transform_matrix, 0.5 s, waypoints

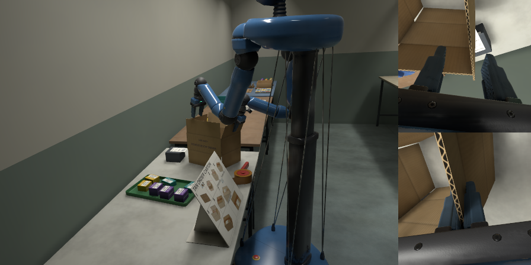R 367 -21 263, 40 -1 -92, -92 2 -40, 7. L 573 103 361, 28 -4 -96, 16 99 1, 50. Base. Camera -817 1428 850, 69 -66 -30, -71 -71 -7
right matrix: -0.019 -0.917 0.399 0.367 -1.000 0.017 -0.009 -0.021 0.002 -0.399 -0.917 0.263; gripper: 0.007
left matrix: -0.947 0.155 0.280 0.573 0.150 0.988 -0.038 0.103 -0.282 0.006 -0.959 0.361; gripper: 0.050
base: 0.000 0.000 0.000

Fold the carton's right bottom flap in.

right matrix: -0.022 -0.917 0.399 0.367 -1.000 0.025 0.000 -0.021 -0.010 -0.398 -0.917 0.263; gripper: 0.000
left matrix: -0.945 -0.081 0.316 0.572 -0.086 0.996 -0.001 0.104 -0.314 -0.028 -0.949 0.356
